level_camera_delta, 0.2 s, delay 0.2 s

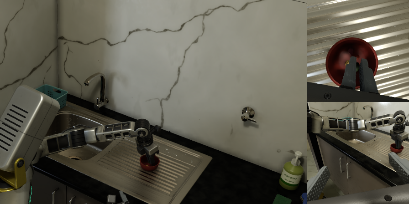R -64 941 1001, -26 22 94, 91 -26 32, 110. L 104 1128 1490, 27 94 20, 59 0 -81, 8. Camera 2021, 5 48 87, 99 -10 0

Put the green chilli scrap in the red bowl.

R500500500 L500500500500500500522
